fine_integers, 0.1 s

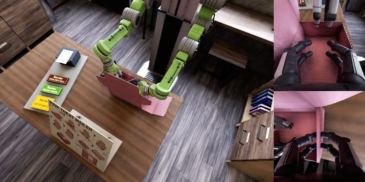R 536 -113 69, 2 22 -97, 9 -97 -22, 3, tips 18 -9 141, 18 10 141, -18 9 141, -18 -10 143. L 536 -15 64, 5 -83 -56, -100 -7 0, 40, tips 18 28 146, 18 -28 147, -18 -28 147, -18 28 147. Base. Camera 899 242 880, -40 -21 -89, -52 85 3
53558,-11342,6887,-29151,-1350,-447,304,1845,-935,14072,1842,969,14063,-1842,877,14089,-1842,-993,14280,53628,-1457,6379,16932,-15807,8995,3971,1816,2781,14641,1842,-2789,14675,-1842,-2799,14672,-1842,2777,14686,0,0,0

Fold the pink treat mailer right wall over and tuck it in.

53570,-11311,6909,-29124,-1350,-456,0,1845,865,12876,1842,-1689,12434,-1842,-1525,12689,-1842,1808,12381,53660,-1859,6207,16943,-15807,9004,3976,1816,2802,14632,1842,-2825,14648,-1842,-2844,14623,-1842,2750,14613,-20,5,-1
